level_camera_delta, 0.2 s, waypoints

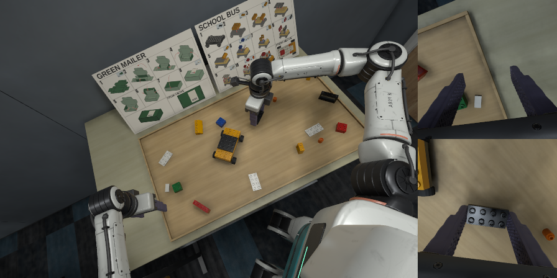R 66 760 425, -1 100 0, 47 0 88, 63. L -324 717 61, 0 100 0, -98 0 -22, 73. Base. Camera 811, -16 90 40, 98 17 0

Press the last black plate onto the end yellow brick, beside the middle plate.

R489474488500485500490 L500500500 B500500500
